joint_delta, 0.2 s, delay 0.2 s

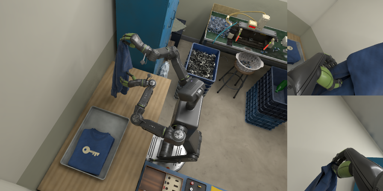R joints 129 30 -79 86 -154 71 -116, 587 -156 1590, 93 -14 -34, 34 -5 94, 0, tips 17 49 120, 24 59 126, 4 53 124, -12 50 122, -28 52 109. L joints 81 -7 -72 94 -16 -109 159, 556 -102 1293, 91 -42 0, -42 -91 0, 48, tips 15 -15 125, 21 -78 125, 4 -78 125, -12 -79 122, -27 -81 109. Torso joints 469. Base. Camera 237 773 2490, 9 -53 -84, -95 -30 9

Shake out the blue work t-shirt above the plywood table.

R500500500499500500499500t502520489i496479491m501494497r500500500l500501500 L520508486483528513522501t500501500i500500500m500500500r500500500
